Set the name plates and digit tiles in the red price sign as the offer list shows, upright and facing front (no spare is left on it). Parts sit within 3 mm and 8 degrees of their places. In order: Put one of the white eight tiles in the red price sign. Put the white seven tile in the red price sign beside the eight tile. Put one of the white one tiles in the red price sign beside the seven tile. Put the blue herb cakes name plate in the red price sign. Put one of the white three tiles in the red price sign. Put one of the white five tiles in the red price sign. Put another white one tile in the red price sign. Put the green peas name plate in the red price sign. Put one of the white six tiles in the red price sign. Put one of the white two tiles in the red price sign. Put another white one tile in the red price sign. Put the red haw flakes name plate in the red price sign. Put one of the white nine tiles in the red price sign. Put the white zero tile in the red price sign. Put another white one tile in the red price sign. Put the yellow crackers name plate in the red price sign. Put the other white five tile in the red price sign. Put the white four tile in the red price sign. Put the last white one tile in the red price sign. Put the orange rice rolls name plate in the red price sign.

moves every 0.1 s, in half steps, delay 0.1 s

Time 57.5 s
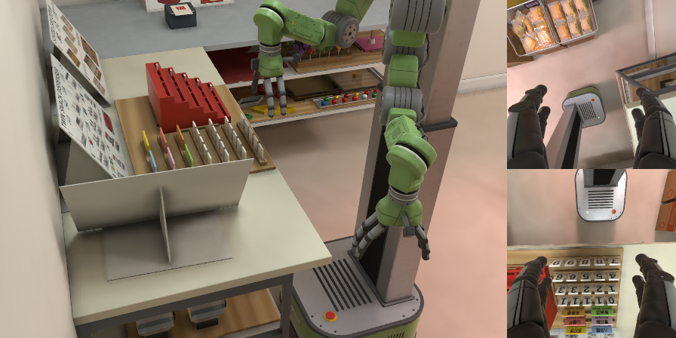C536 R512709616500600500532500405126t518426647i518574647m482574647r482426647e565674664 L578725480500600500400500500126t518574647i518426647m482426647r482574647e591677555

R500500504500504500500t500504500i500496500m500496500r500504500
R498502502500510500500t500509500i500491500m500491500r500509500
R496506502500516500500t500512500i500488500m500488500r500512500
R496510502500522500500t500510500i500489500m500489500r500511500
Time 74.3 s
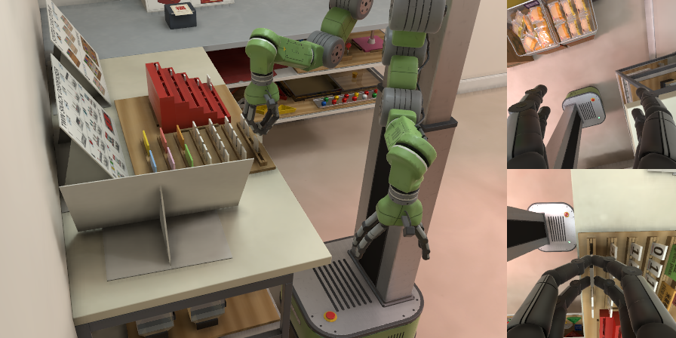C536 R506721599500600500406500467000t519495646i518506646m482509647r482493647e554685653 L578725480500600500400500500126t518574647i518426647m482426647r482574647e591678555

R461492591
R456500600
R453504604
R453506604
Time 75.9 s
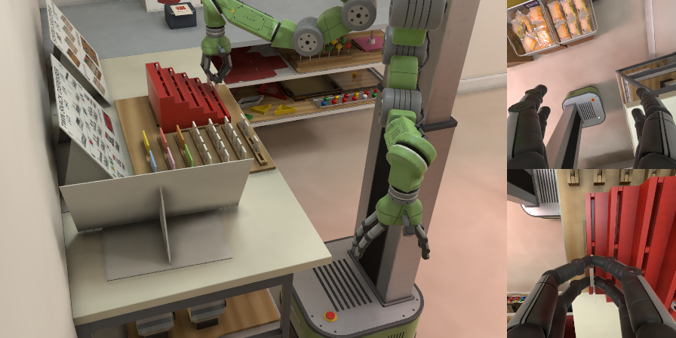C536 R470723679501600499405500467000t519495646i518506646m482509647r482493647e543680664 L578725481500600500400500500126t518574647i518426647m482426647r482574647e591679555

R487524531
R497522512
R502514504
R500506500
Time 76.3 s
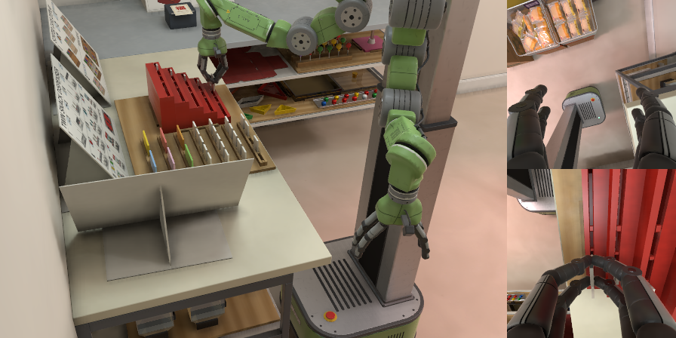C536 R467728685501600500406501467000t519495646i518506646m482509647r482493647e540681666 L578725481500600500400500500126t518574647i518426647m482426647r482574647e591679555

hold
hold
hold
R504506500
R504512500
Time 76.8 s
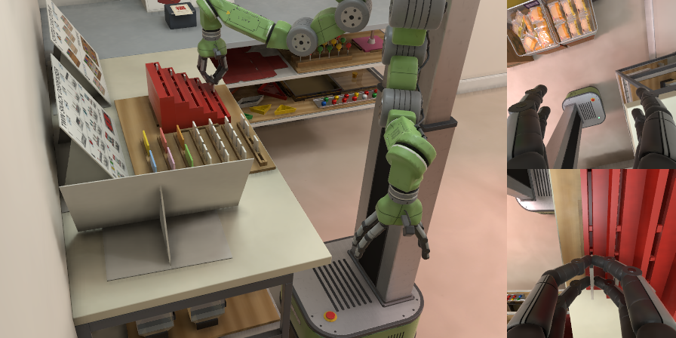C536 R467729685500600500406500467000t519495646i518506646m482509647r482493647e540681666 L578725481500600500400500500126t518574647i518426647m482426647r482574647e591679555

R504520500
R502526500
R502524500
R502518500
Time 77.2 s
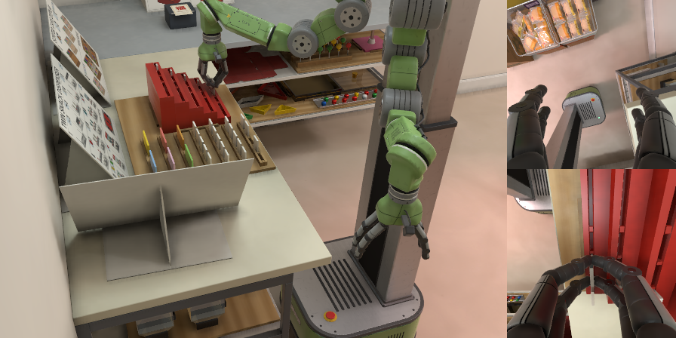C536 R467733685500600500406500467000t519495646i518506646m482509647r482493647e540683666 L578725481500600500400500500126t518574647i518426647m482426647r482574647e591679555

R502508500
hold
hold
Rr500517491
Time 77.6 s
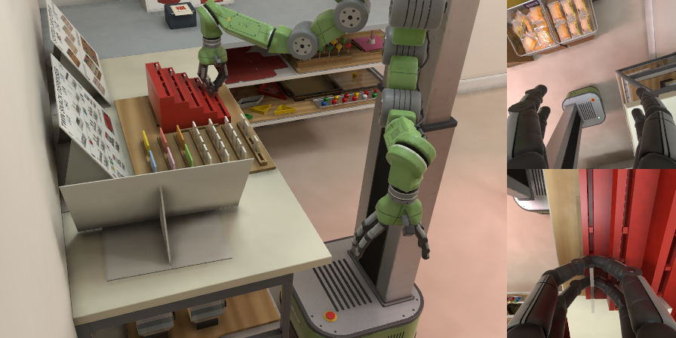C536 R467735685500600500406500467000t519495646i518506646m482509647r482493647e541684666 L578725481500600500400500500126t518574647i518426647m482426647r482574647e591679555

Rt500505497i500491495m500488494r500511494
Rt500496500i500502499m500499498r500500498
Rt500490501i500509501m500506500r500492500
Rt500490501i500509501m500508500r500491500
Rm500508501r500491501
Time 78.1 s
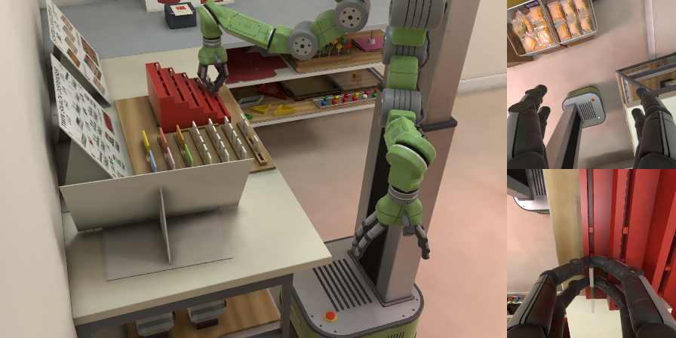C536 R467735685500600500406500467001t519492646i518508645m482510646r482491646e541684666 L578725481500600500400500500126t518574647i518426647m482426647r482574647e591679555

Rm500504500r500496500
Rm500501500
R502498502
R502490502
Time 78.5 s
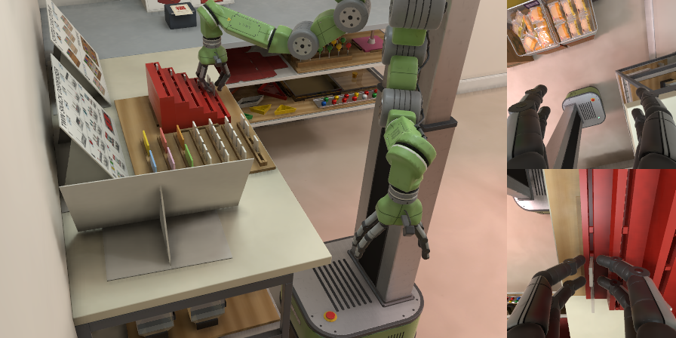C536 R467735685500600500406500467015t519484647i518515646m482517646r482483647e541684666 L578725481500600500400500500126t518574647i518426647m482426647r482574647e591679555

R502478500
R501464490
R499456474
R493456447
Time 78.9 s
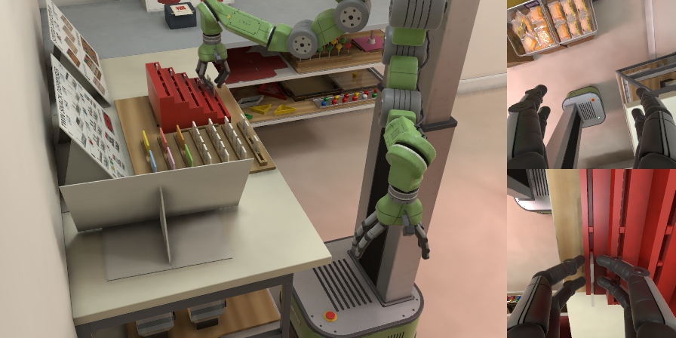C536 R467732685500600500405500467015t519484647i518515646m482516646r482484646e540683666 L578725481500600500400500500126t518574647i518426647m482426647r482574647e591679555

R488462420
R484466400
R481470392
R481472388
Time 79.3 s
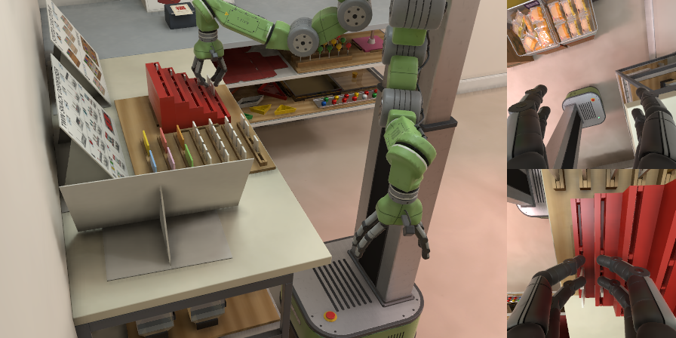C536 R464723669500600501406500467015t519484647i518515646m482516646r482484646e539680663 L578725481500600500400500500126t518574647i518426647m482426647r482574647e591679555

R481472388
R483474390
R483480392
R486504402e473498467 Le500492502
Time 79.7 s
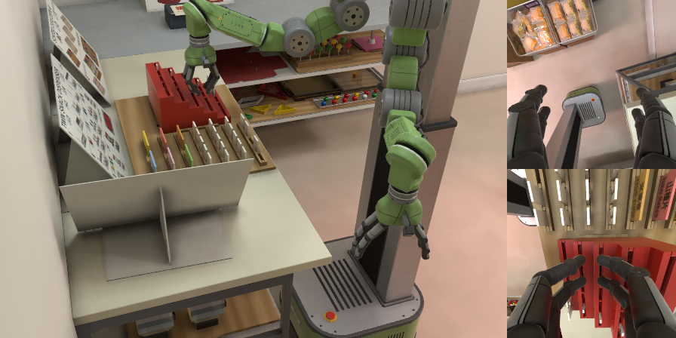C536 R460718646500600501406500467015t519484647i518515646m482516646r482484646e533677656 L578725481500600500400500500126t518574647i518426647m482426647r482574647e591679555

R486530416e479510472
R490562441
R494580459
R496576478
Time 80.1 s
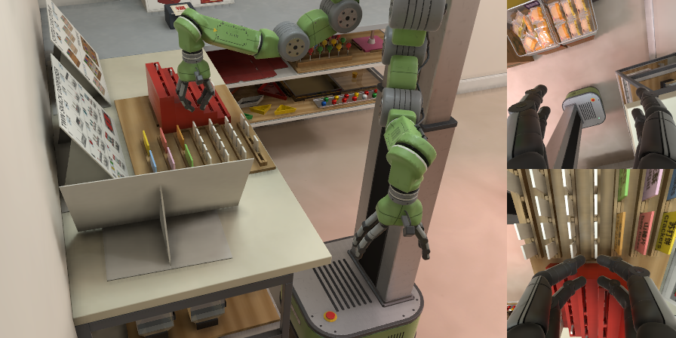C536 R457723628501600501406501467015t519484647i518516646m482516646r482484646e528679650 L578725481500600500400500500126t518574647i518426647m482426647r482574647e591679555

R499564492
R502544500
R502528502
hold
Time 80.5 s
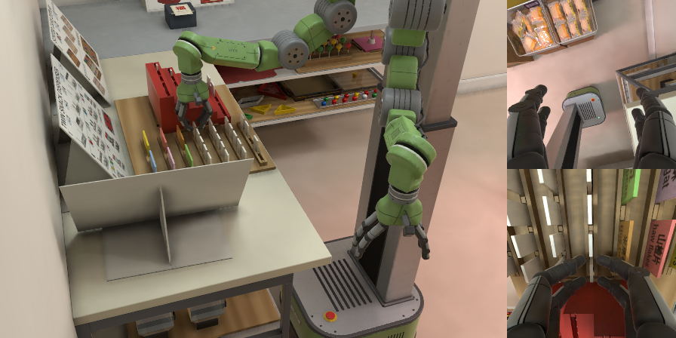C536 R456736625501600501405501467015t519484647i518516646m482516646r482484646e528685649 L578725481500600500400500500126t518574647i518426647m482426647r482574647e591679555

hold
hold
Rt500503500i500498500m500498500r500502500
Rt500505500i500496500m500495500r500505500
R502500502t500505500i500496500
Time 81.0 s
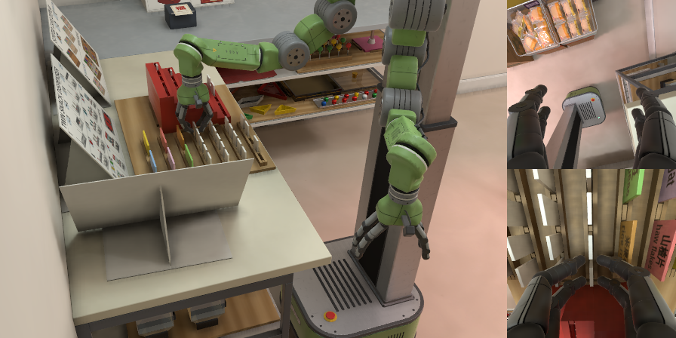C536 R456738625500600500406500467015t519484647i518515646m482516646r482484646e528685649 L578725481500600500400500500126t518574647i518426647m482426647r482574647e591679555

Rt500505500i500496500m500495500r500505500
Rt500505500i500496500m500495500r500505500
Rt500505500i500496500m500495500r500505500
Rt500505500i500496500m500495500r500505500
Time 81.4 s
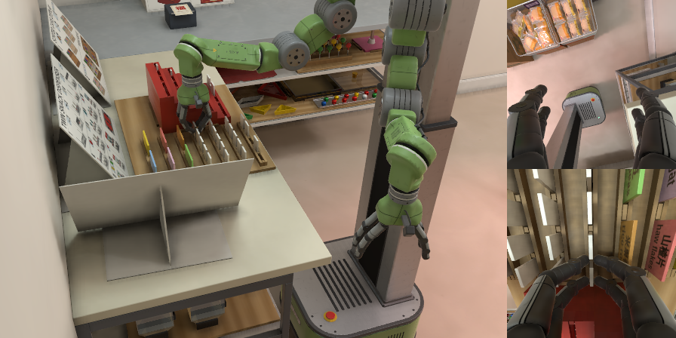C536 R456738625500600500406500467003t519491647i518511646m482511647r482489647e529685649 L578725481500600500400500500126t518574647i518426647m482426647r482574647e591679555

Ri500495500m500500499r500501500
Rt500501499i500497500m500498499r500502499
Rt500504497i500494497m500492496r500508496
Rt500508496i500489494m500486494r500514494
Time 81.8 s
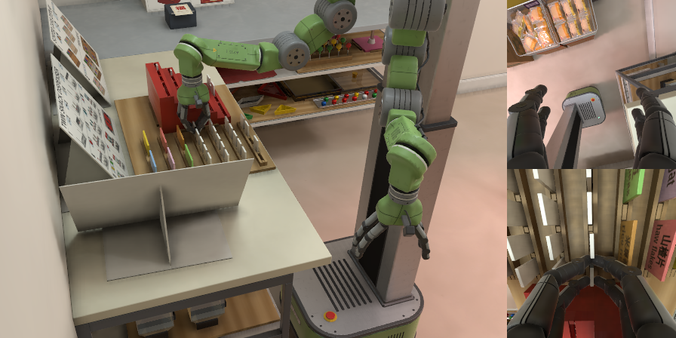C536 R456738625500600500406500467000t519495647i518507647m482510647r482491647e528685649 L578725481500600500400500500126t518574647i518426647m482426647r482574647e591679555

Rr500513494
R502498502i500490495
R502490502
R502478502
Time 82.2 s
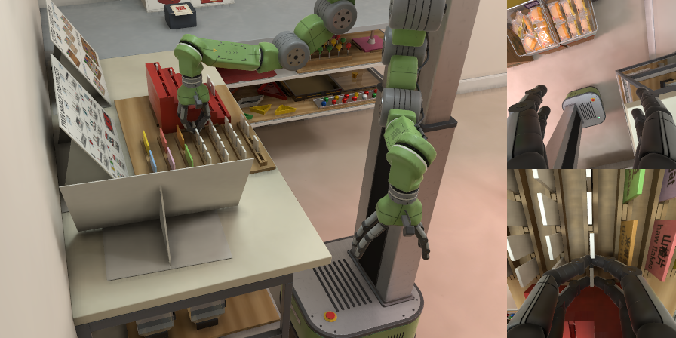C536 R456738625500600500406500467000t519495646i518507646m482508646r482492646e529685649 L578725481500600500400500500126t518574647i518426647m482426647r482574647e591679555

R502462502
R502446504m500487494
R505432513t499508496i500489494m500486494r500513494
R509424527t499509495i500487493m500485493r500515493
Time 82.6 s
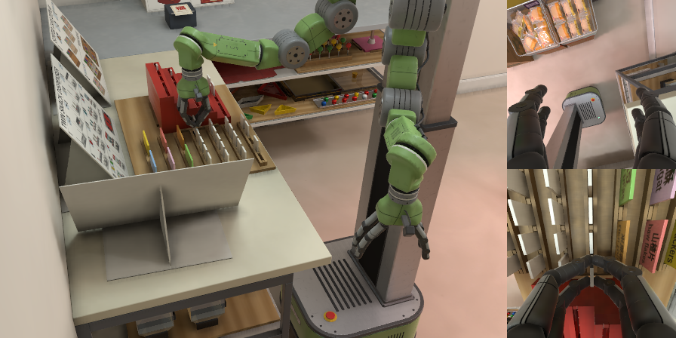C536 R456731625500600500406500467000t519496646i518507646m482508646r482492646e528683649 L578725481500600500400500500126t518574647i518426647m482426647r482574647e591679555

R514424546t500510495i500486493m500483492r500516492
R518432564t500510495i500485493r500517492
R522458583
R527486595
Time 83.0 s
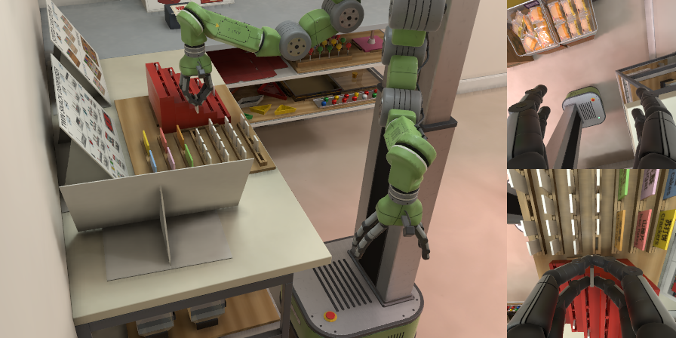C536 R459716633499600500406499467000t519496646i518507646m482508646r482492646e530677652 L578725481500600500400500500126t518574647i518426647m482426647r482574647e591679555

R530512604
R531526608
R530536605
R530540604
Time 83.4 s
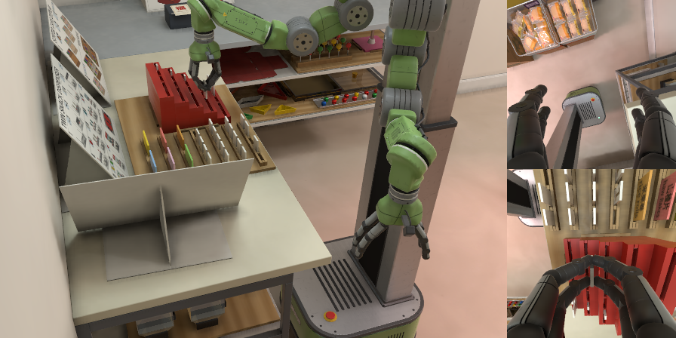C536 R464716653500600499406499467000t519496646i518507646m482508646r482492646e537678659 L579725481500600500400500500126t518574647i518426647m482426647r482574647e591679555

R527546591
R523546575
R515536550
R507522527
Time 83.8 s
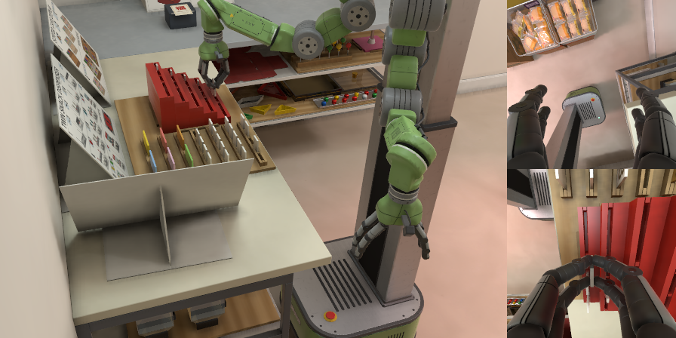C536 R469725672500600499406500467000t519496646i518507646m482508646r482493646e543683663 L578725481500600500400500500126t518574647i518426647m482426647r482574647e591679555

R503510508
Re510480499
hold
hold
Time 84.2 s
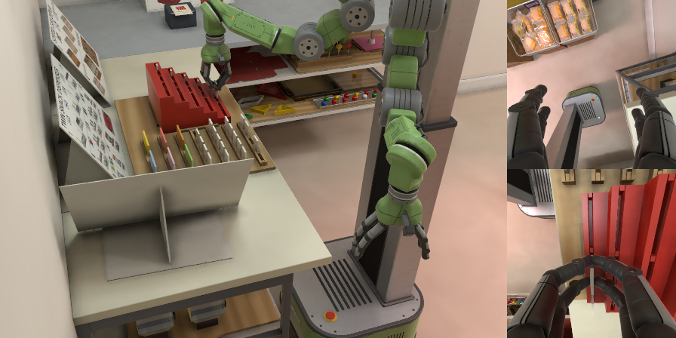C536 R470729675500600500406500467000t519496646i518507646m482508646r482493646e544683663 L578725481500600500400500500126t518574647i518426647m482426647r482574647e591679555

R502498502
R502500502
R502506502
R502512502e506494499 Le500502500
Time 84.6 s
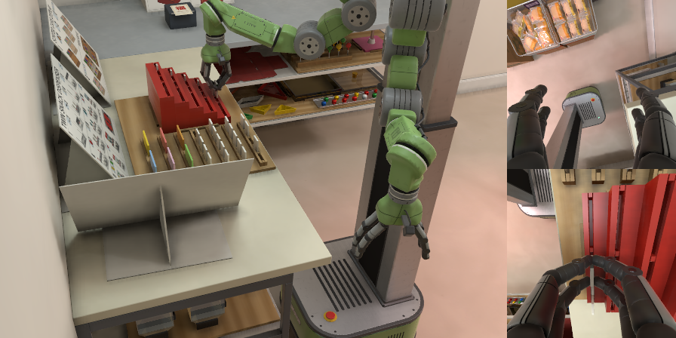C536 R470729675500600500406500467000t519496646i518507646m482508646r482493646e544683663 L578725481500600500400500500126t518574647i518426647m482426647r482574647e591679555

R502520500e506498499
R502526500e506506499 Le500496500
R502524500e506512499
R502516502500500502500e504508500
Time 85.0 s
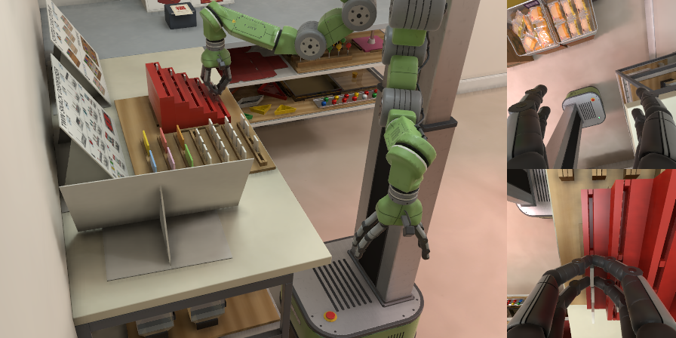C536 R470733675500600500405500467000t519496646i518507646m482508646r482493646e545683663 L578725481500600500400500500126t518574647i518426647m482426647r482574647e591679555

Re504506500
hold
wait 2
R502500500t500508496i500487494m500485493r500514493
Rt500500498i500496497m500494497r500505497
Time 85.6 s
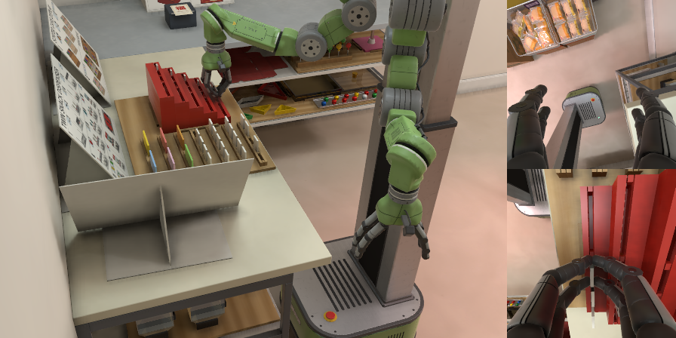C536 R470735675500600500406500467000t519496646i518507646m482508646r482492646e546684663 L578725481500600500400500500126t518574647i518426647m482426647r482574647e591679555

Rt500491500i500505500m500504499r500495499
Rt500489501i500509501m500508500r500492500
Rm500509501r500492501
Rm500506501r500494501
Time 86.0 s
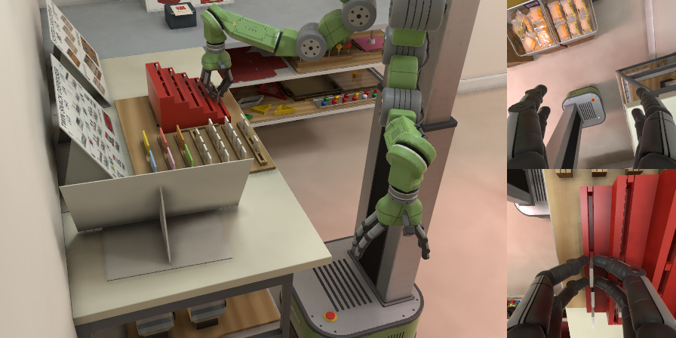C536 R470735675500600500406500467009t519487646i518512646m482513646r482487646e546684663 L578725481500600500400500500126t518574647i518426647m482426647r482574647e591679555

Rr500498500
Rm500500501
R502494502m500499500
R502486502
R500472498
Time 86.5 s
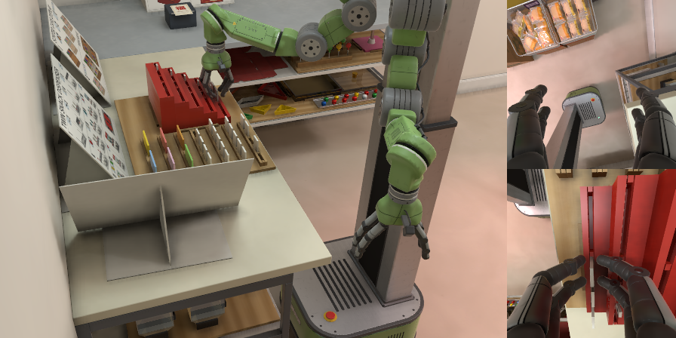C536 R470735675500600500406500467015t519485647i518516647m482517647r482484646e546684663 L578725481500600500400500500126t518574647i518426647m482426647r482574647e591679555

R497458492
R490454475
R483456450
R473462427498500502500
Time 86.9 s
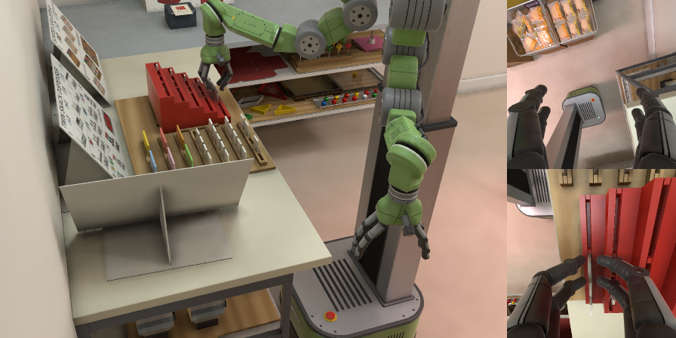C536 R469728673499600500405499467015t519485647i518516647m482516647r482484646e544681663 L578725481500600500400500500126t518574647i518426647m482426647r482574647e591679555

R465466410498500504500
R460470401
R460470399498500504500
R460468399
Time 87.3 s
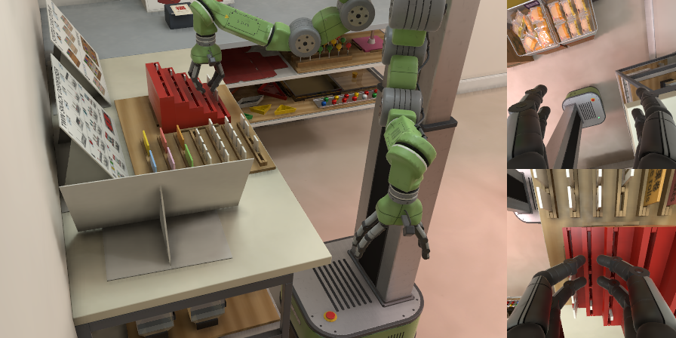C536 R462721655498600500406498467015t519485647i518516647m482516647r482484646e538679659 L578725481500600500400500500126t518574647i518426647m482426647r482574647e591679555

R462470400498500504500e451480467
R460478399498500504500e453480463
R460490399498500504500
R462504400498500504500
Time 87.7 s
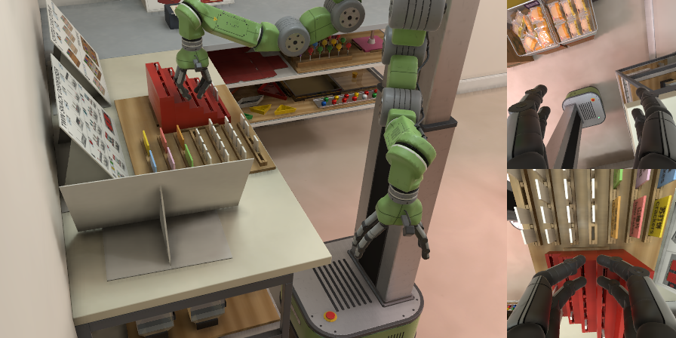C536 R455715637496600499406496467015t519485647i518516647m482516647r482484646e528675652 L578725481500600500400500500126t518574647i518426647m482426647r482574647e591679555

R460516401495500506500
R460526401
R460528401497500506500
R460528399497500506500
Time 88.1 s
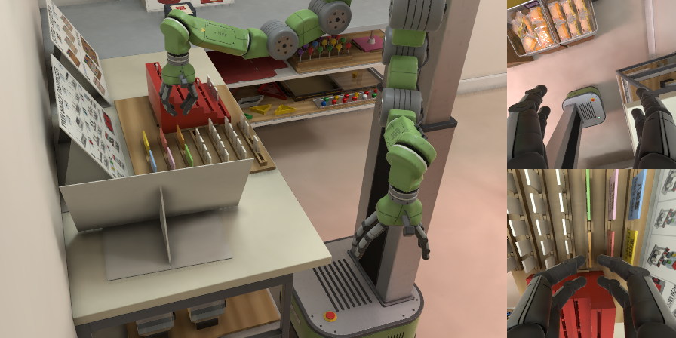C536 R445718613495600498406494468015t519484647i518516647m482516647r482484646e518674643 L578725481500600500400500500126t518574647i518426647m482426647r482574647e591679555

R460530399
R461530404495500506500
R463530408
R468534422495500506500
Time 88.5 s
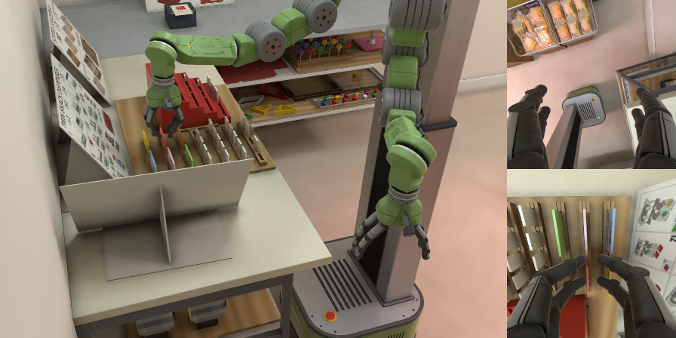C536 R436724592493600498406493468015t519484647i518516647m482516647r482484646e508669631 L578725481500600500400500500126t518574647i518426647m482426647r482574647e591679555

R476536443
R487542469
R495542489
R500540502
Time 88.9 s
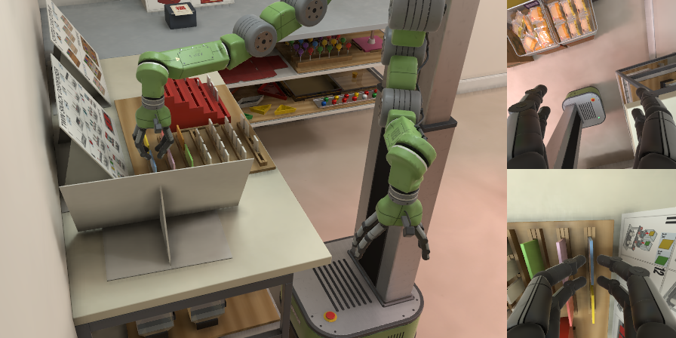C536 R431732579491600498406491468015t519484647i518516647m482516647r482484646e501661622 L578725480500600500400500500126t518574647i518426647m482426647r482574647e591679555

R501530506
R500516504
hold
hold
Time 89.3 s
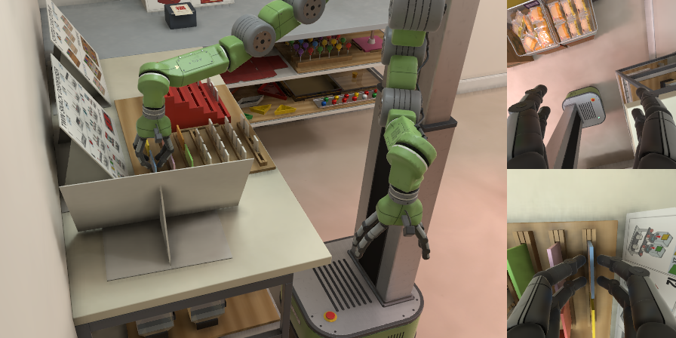C536 R431738579491600497406490468015t519484647i518516647m482516647r482484646e501662622 L579725481500600500400500500126t518574647i518426647m482426647r482574647e591679555

hold
hold
hold
R504498504
R504496504
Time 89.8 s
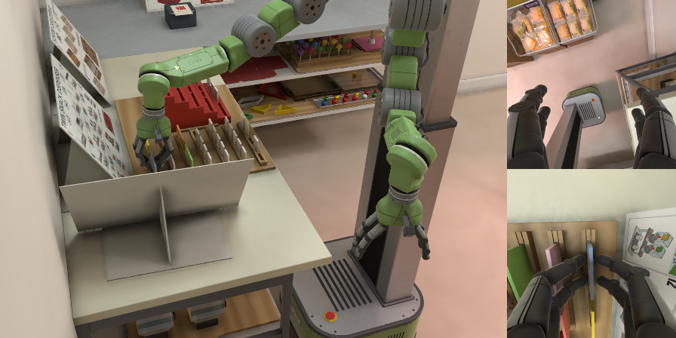C536 R431738579490599496406490468015t519484647i518516647m482516647r482484646e501662622 L578725481500600500400500500126t518574647i518426647m482426647r482574647e591679555

hold
R502498504
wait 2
Rt500506500i500495500m500495500r500504501
hold
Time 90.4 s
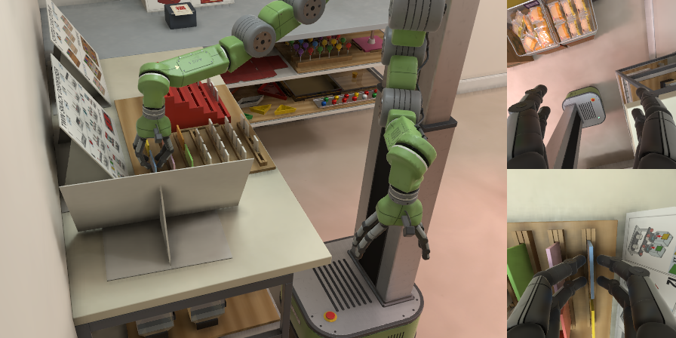C536 R431738579490599496406490468015t519484647i518516647m482516647r482484646e501662622 L578725481500600500400500500126t518574647i518426647m482426647r482574647e591679555

Ri500495500m500495500r500504500
Rt500506500i500495500m500495500r500506500
Rt500505500i500495500m500495500r500506500
Rt500501500i500494500m500495500
